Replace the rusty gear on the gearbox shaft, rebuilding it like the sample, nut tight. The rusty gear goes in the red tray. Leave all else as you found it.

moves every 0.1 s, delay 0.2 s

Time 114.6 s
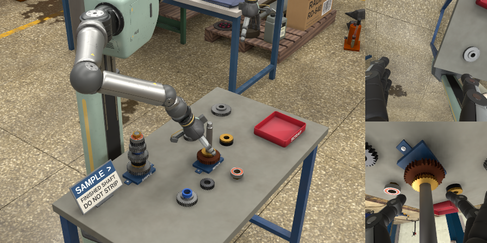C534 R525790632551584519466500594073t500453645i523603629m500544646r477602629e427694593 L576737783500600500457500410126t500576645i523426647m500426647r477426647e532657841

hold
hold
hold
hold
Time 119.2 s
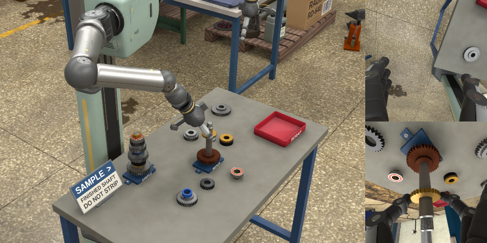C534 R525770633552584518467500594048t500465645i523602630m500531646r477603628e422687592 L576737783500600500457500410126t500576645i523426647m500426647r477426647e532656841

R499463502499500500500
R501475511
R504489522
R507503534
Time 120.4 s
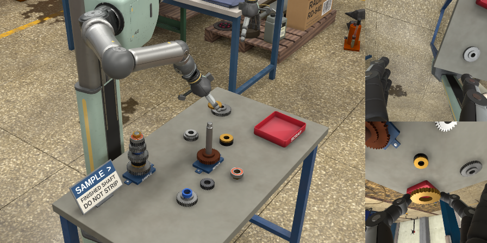C534 R533763669551584518467500594048t500465645i523602630m500531646r477603628e450681598 L576737783500600500457500410126t500576645i523426647m500426647r477426647e532656841

R508520546
R508519545
R508520546
R508520544
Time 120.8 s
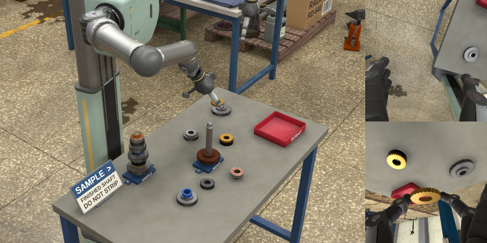C534 R537772689551584518467500594048t500465645i523602630m500531646r477603628e472685608 L576737783500600500457500410126t500576645i523426647m500426647r477426647e532657841

R508520545e535517539
R507521545e531519539
R507522543e526520539
R506523538e520521535
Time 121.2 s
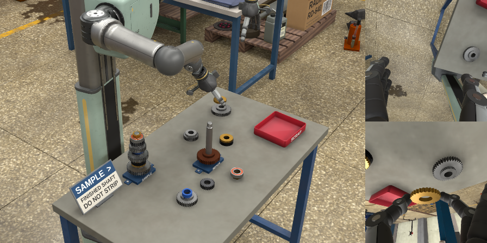C534 R542783712551584518467500594048t500465645i523602630m500531646r477603628e492695629 L576737783500600500457500410126t500576645i523426647m500426647r477426647e532656841

R506522533e515520532
R503518521e508516521
R501512509e503509510
R499506503
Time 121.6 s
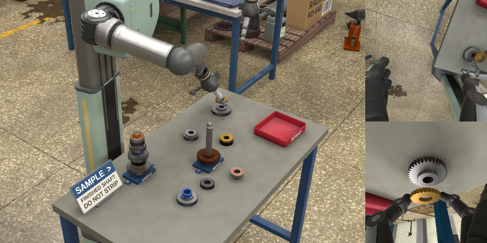C534 R545792726551584518467500594048t500465645i523602630m500531646r477603628e498702641 L576737783500600500457500410126t500576645i523426647m500426647r477426647e532656841

hold
hold
hold
hold
hold
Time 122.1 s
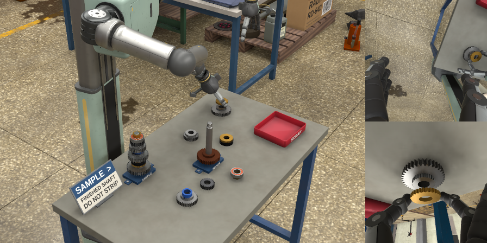C534 R545795727552584518467500594048t500465645i523602630m500531646r477603628e499705644 L576737783500600500457500410126t500576645i523426647m500426647r477426647e532656840

R498498499
hold
hold
R499499499
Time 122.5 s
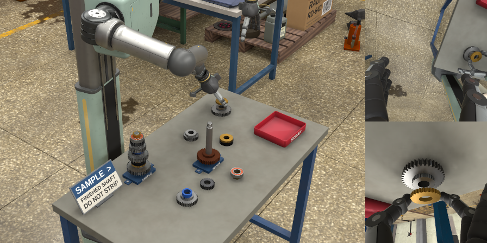C534 R545795727552584518467500594048t500465645i523602630m500531646r477603628e499705644 L576737783500600500457500410126t500576645i523426647m500426647r477426647e532656841

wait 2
R499502499
R499506498
R499510498
R499511498
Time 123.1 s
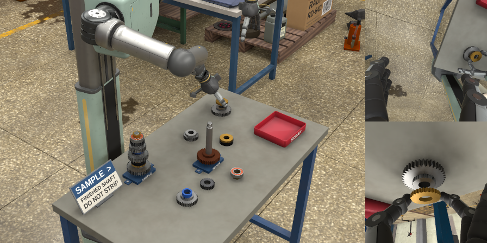C534 R545796726552584518467500594048t500465645i523602630m500531646r477603628e499705644 L576737783500600500457500410126t500576645i523426647m500426647r477426647e532656841

R499508499
R499504500
R499502500
R499502500
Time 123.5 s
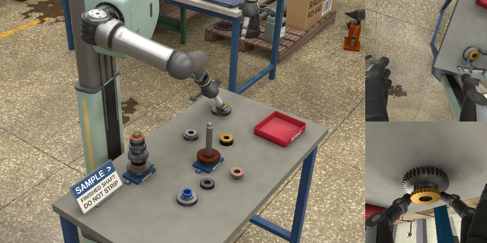C534 R545800726552584518467500594048t500465645i523602630m500531646r477603628e498707643 L576737783500600500457500410126t500576645i523426647m500426647r477426647e532656841

hold
hold
Rt500515497i500503497m500478494r500500501
R499500499500499500500t500505499i500501499m500492499
Rt500499500i500501500m500500501r500499500
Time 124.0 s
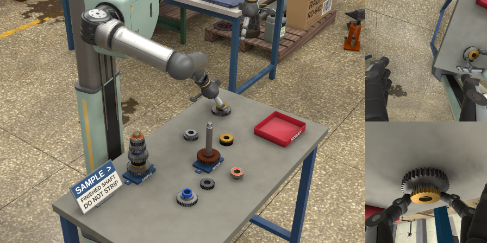C534 R545801726552584518467500594048t500465645i523602630m500531646r477603628e498708644 L576737783500600500457500410126t500576645i523426647m500426647r477426647e532656841

R498499499m500501500r500501498
Rt500499500
R499498500500501500500i500500501m500500499r500502498
Rt500497500i500501500m500502500
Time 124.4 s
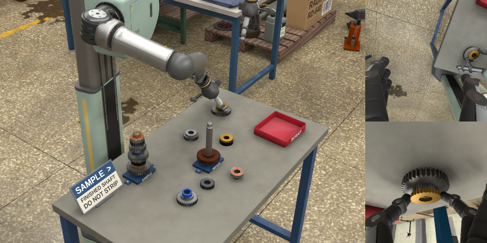C534 R545801726551584518466500594052t500463645i523601630m500533647r477601630e498708643 L576737783500600500457500410126t500576645i523426647m500426647r477426647e532656840

Rt500493500m500507500
Rt500491500m500509500r500503497
Rt500494500m500507500r500504496
Rt500498500
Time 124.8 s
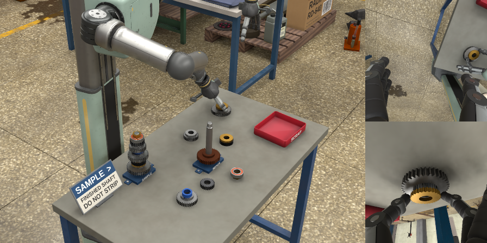C534 R545800726551584518467500594056t500461645i523602630m500535647r477601631e498708644 L576737783500600500457500410126t500576645i523426647m500426647r477426647e532656840

R499498499r500504497
R499493499t500497500m500504500
R498485498t500493500m500508500r500502498
R497473494t500490500m500510500r500499500e501482493
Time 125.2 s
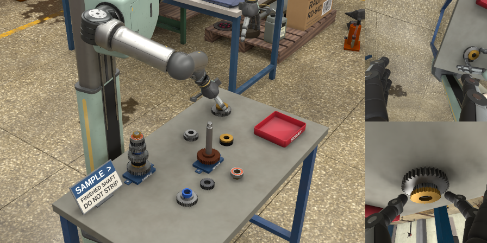C534 R545800726551584518467500594068t500456645i523602630m500542647r477602629e498707643 L576737783500600500457500410126t500576645i523426647m500426647r477426647e532656840

R496464488t500488500m500512500r500499501
R495460479t500487500m500512500
R492462470t500488500m500511500
R491465461
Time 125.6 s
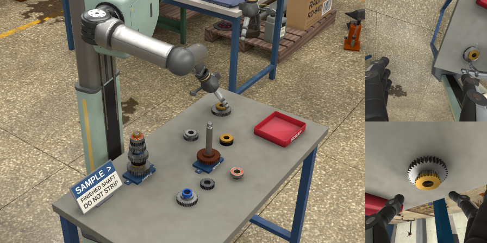C534 R545790723552584518467500594086t500448645i523602630m500551647r477602629e498701640 L576737783500600499457500410126t500576645i523426647m500426647r477426647e532656841

R489471457e474477461
R489477455t500498500e469479462
R489481453e463484461
R488483453e458487463
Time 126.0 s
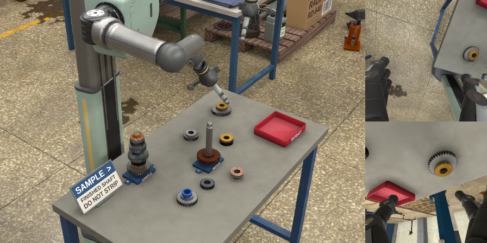C534 R541774705552584518467500594107t500437645i523602630m500562647r477603629e486688620 L576737783500600500457500410126t500576645i523426647m500426647r477426647e532656841

R488483451
R488484452
R488483452
R489483452
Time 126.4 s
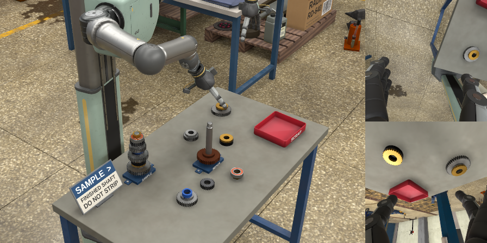C534 R536766684551584518467500594108t500436645i523602630m500562647r477602629e466683605 L576737783500600499457500410126t500576645i523426647m500426647r477426647e532656841

R489484452e450493481
R489484452e451494485
R488486452e453498489
R488491450e454501492
